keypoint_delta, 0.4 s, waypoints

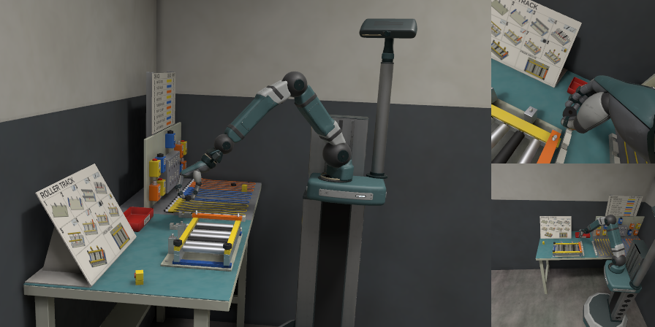R -195 485 1822, -5 93 -35, -99 0 14, 20, tips 15 28 124, 24 61 125, 6 64 125. Base. Camera 628, 1 19 98, 100 -4 0

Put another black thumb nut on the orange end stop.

R532523491490499503520499497t501511497i499494498m500495498 B500500500
